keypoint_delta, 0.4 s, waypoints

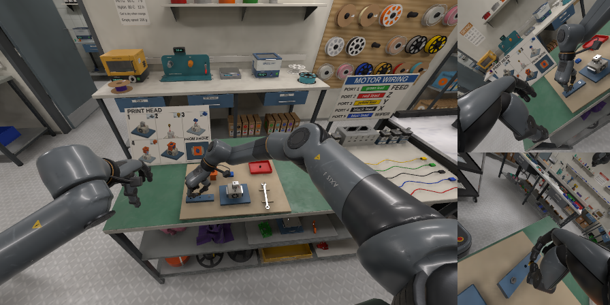R -128 614 437, 0 100 0, -91 0 -40, 0, tips 17 34 108, 25 54 110, 6 45 65, -13 42 58. L -249 405 302, 0 100 0, 7 0 -100, 69, tips 17 -4 124, 27 -89 125, 6 -90 125, -13 -40 66. Camera 668, 0 66 75, 100 0 0

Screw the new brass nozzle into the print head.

R576436510506499502498499498t501505498i500495497m500500500r500499500 L500500500500500504500500495t500501500i500500500m500500500r500500500
